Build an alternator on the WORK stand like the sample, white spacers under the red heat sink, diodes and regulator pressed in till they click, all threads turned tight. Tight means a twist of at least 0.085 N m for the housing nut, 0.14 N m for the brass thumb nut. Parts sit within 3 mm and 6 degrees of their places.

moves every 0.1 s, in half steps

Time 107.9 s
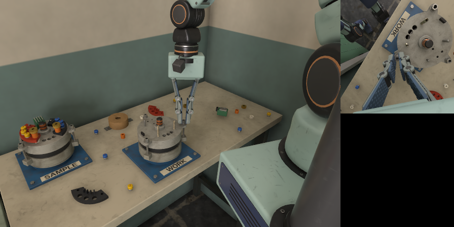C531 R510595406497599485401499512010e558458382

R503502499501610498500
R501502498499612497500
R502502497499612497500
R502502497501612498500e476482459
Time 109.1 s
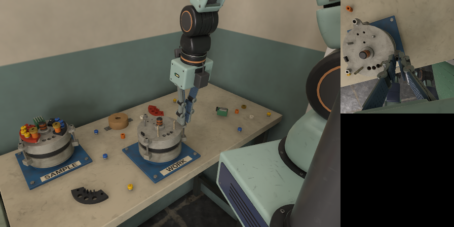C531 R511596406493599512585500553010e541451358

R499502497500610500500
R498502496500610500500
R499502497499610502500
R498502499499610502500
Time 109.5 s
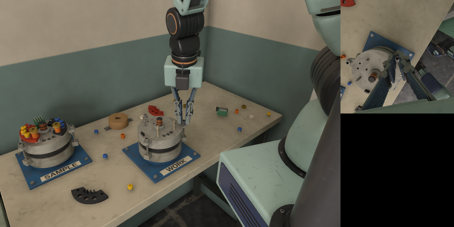C531 R510596406505599514596499474010e528454349

R498502499499610502500
R498502499500610500500
R498502499500610500500
R498502499500608500500
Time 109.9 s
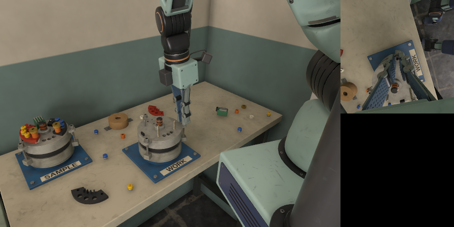C531 R510596406513599506546499411010e516460345

R498502499500608500500
R498502499500610500500
R500502500500610500500
R500502500500610500500e462536500
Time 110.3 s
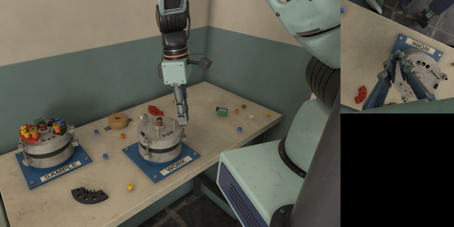C531 R510596406513599495468500405010e508467345

R500502500501610498500
R500500500501600498500
R500500500500584500500
R498500499500550500500
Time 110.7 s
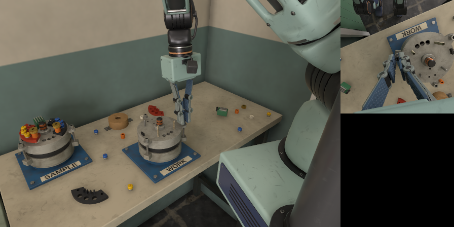C531 R511596407507599488412500452010e502473345

hold
R498500499500502500500
hold
R498500499500500500510
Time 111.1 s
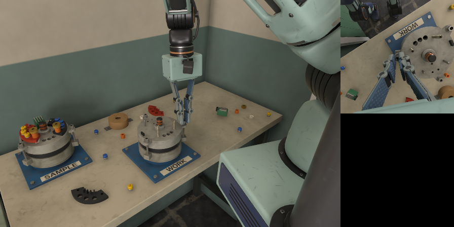C531 R511596407506599487408501460010e502473345

R498500499500498500508
hold
hold
R502500501500494500500
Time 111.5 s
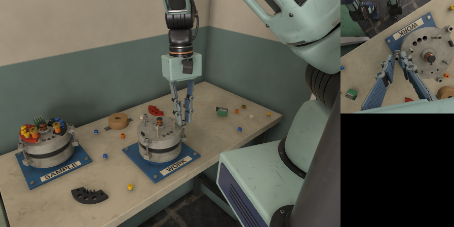C531 R510596406506599487409500459018e502473345

R500500500502462501500
R500500500503426502500
R499500497505402503500
R499500497504390505500
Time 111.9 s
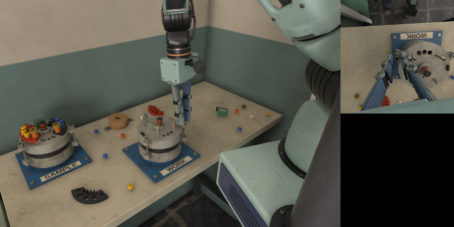C531 R510596406510599494446500416018e506469344

R501500498501386506500
R503500499501386506500
R500500500500386507500
R501500498499386506500
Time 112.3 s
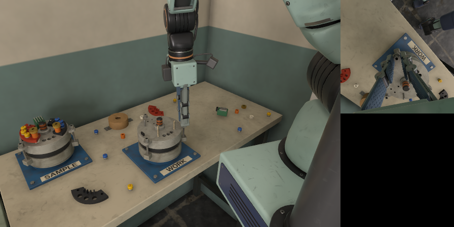C531 R510596406506600501528500404018e517460347

R502500501497386505500e547474527
R500500500497386505500
R500500500494384506500
R502500501493384503500
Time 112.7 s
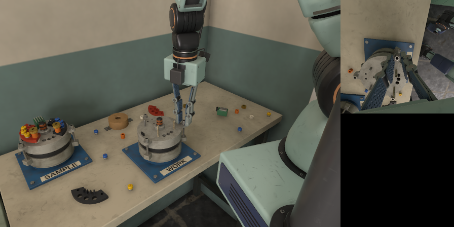C531 R511596406501600501591499459018e527456354

R502500501496386502500
R500500500497384501500
R501500498500386500500
R500500500500386500500
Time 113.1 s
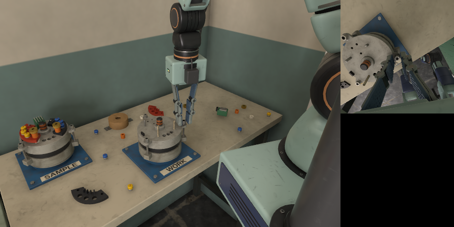C531 R510596406500600500591500542018e533454359

R500500500500386500500
R500500500500384500500e519498514
R500500500500386500500
R500500500498386499500
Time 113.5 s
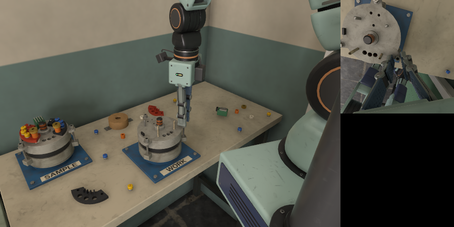C531 R510596406500600500528500596018e538454362

R502500501498384499500
R500500500500384500500
R500500500500386500500
R500500500500384500500
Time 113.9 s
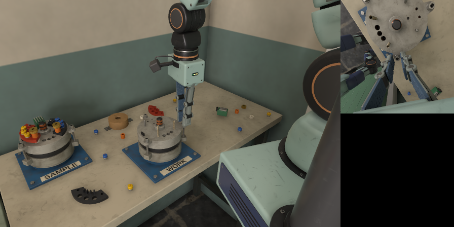C531 R510596406501600499445501583018e543454367

R500500500500386500500
R501500498500386500500
R501500498500386500500
R500502500497386501500
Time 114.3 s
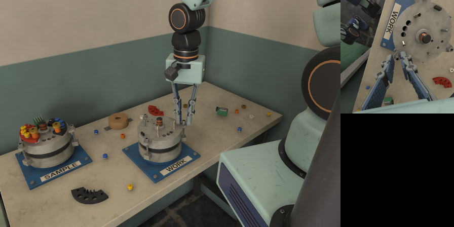C531 R510596405500600500401500513018e548454370

R500502500497396501500e517504518
R499500502500410500482
R500498500502444501500
R500500500
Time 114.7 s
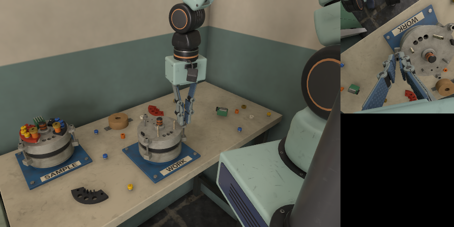C531 R510596406500600499408499460011e551454373

R500500500
hold
hold
R500500500500506500500
